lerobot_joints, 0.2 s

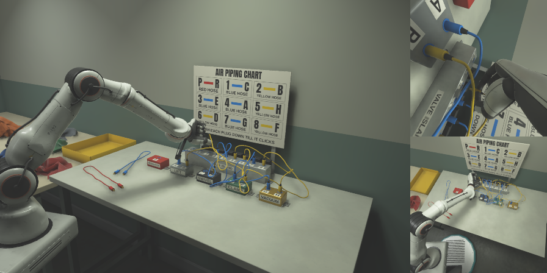R joints 37 36 91 -50 -33 -23, 783 -444 126, 59 -71 -38, 76 65 -3, 0, tips 27 52 155, 26 79 157, 10 65 89, -14 62 79, -31 59 72. Torso joints 471. Base. Camera -599 -744 596, 93 22 -30, 24 -97 1
{"j1.pos": 36.6, "j2.pos": 35.7, "j3.pos": 90.9, "j4.pos": -50.0, "j5.pos": -33.4, "j6.pos": -23.1, "grip.pos": 0, "thumb_x.pos": 26.8, "thumb_y.pos": 51.6, "thumb_z.pos": 154.5, "index_x.pos": 25.8, "index_y.pos": 79.4, "index_z.pos": 156.9, "middle_x.pos": 9.6, "middle_y.pos": 64.5, "middle_z.pos": 89.0, "ring_x.pos": -14.4, "ring_y.pos": 61.7, "ring_z.pos": 79.0, "little_x.pos": -31.2, "little_y.pos": 59.4, "little_z.pos": 71.8, "t1.pos": 471.1, "forward.pos": 0.0, "left.pos": 0.0, "turn_left.pos": 0.0}

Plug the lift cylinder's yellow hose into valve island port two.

{"j1.pos": 35.9, "j2.pos": 35.1, "j3.pos": 91.4, "j4.pos": -47.5, "j5.pos": -31.6, "j6.pos": -25.4, "grip.pos": 0, "thumb_x.pos": 27.2, "thumb_y.pos": 59.2, "thumb_z.pos": 151.4, "index_x.pos": 27.6, "index_y.pos": 71.5, "index_z.pos": 152.9, "middle_x.pos": 9.6, "middle_y.pos": 64.5, "middle_z.pos": 89.1, "ring_x.pos": -14.8, "ring_y.pos": 61.8, "ring_z.pos": 78.9, "little_x.pos": -30.2, "little_y.pos": 59.1, "little_z.pos": 72.7, "t1.pos": 471.1, "forward.pos": -0.1, "left.pos": 0.0, "turn_left.pos": 0.0}
